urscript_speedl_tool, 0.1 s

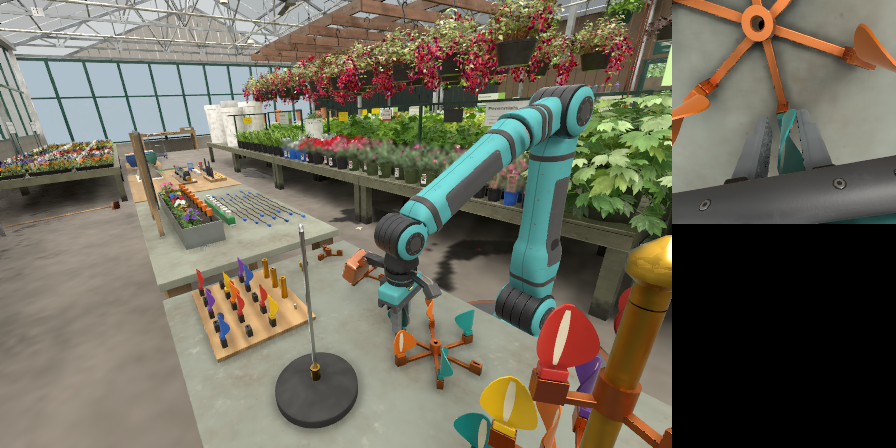R 126 473 583, 3 100 4, -66 5 -75, 26. Base. Camera 509, -2 35 94, 100 5 0

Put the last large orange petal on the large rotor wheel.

speedl(in_tool([0.000, -0.004, -0.099, 0.00, 0.00, 0.00]), a=5)
rq_move(195)
set_base([0.000, 0.000, 0.00])
